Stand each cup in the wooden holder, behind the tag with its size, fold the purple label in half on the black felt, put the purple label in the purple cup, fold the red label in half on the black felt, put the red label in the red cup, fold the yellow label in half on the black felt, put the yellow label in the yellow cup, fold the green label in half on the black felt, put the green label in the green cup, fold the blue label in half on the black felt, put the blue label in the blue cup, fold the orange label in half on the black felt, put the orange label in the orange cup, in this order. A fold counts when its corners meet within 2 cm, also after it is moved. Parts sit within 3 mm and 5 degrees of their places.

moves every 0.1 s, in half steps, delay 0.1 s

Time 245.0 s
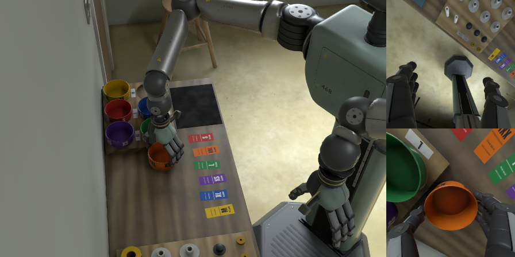C548 R481826523500600500584500446093t500445646i523551647m500555646r477552647e503722585 L578749411501600501435500576126t500576645i523426647m500426647r477426647e652662396

R502422514i500495500
R494436544t500511500
R488462575500500500500
R483484595i500497500m500489500
R482494600
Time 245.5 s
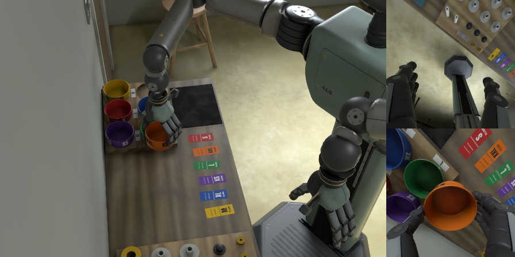C548 R479811535500600499584500446092t500444645i523549647m500554647r477550647e508718596 L578748411500600501435500576126t500576645i523426647m500426647r477426647e652662397

R482498600
R482500600
R482498599
R484498601502500502500
R484498601
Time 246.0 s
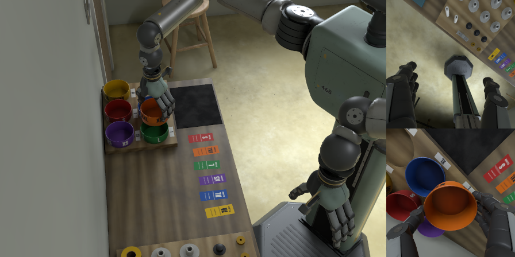C548 R472811565500600499584500446092t500444645i523549647m500554646r477550647e523722615 L578748411500600501435500576126t500576645i523426647m500426647r477426647e652662397

R482498600
R482498600
R482498599
R482500599
R483502597
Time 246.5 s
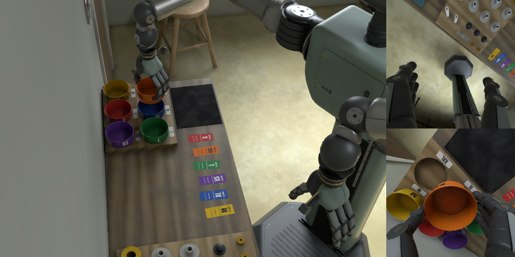C548 R467812592500600499584500446092t500444645i523549647m500554646r477550647e531723622 L578748411500600501435500576126t500576645i523426647m500426647r477426647e652662397

R487520579e507492505
R492538555e498492498
R496544530
R499540508
R502522498
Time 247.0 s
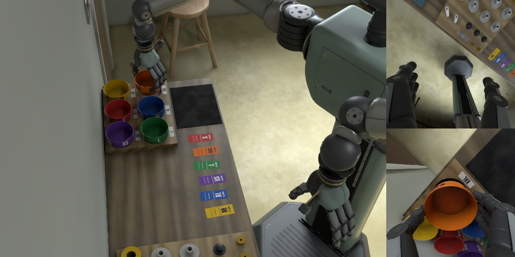C548 R464820605500600500584500446092t500444645i523549647m500554646r477550647e531722622 L578748411501600501435500576126t500576645i523426647m500426647r477426647e652663397

R504506501
hold
hold
hold
R504498501
R506502503
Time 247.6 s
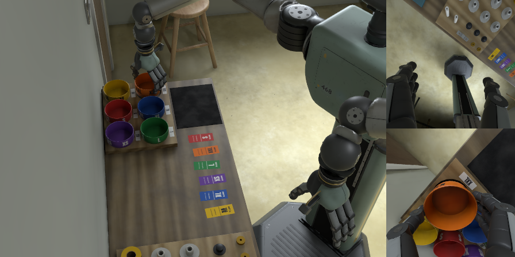C548 R464822605500600500584500446092t500444645i523549647m500554646r477550647e531722621 L578748411500600501435500576126t500576645i523426647m500426647r477426647e652662397

R506506503
R504508501
R502508500
R502508500
R504508499
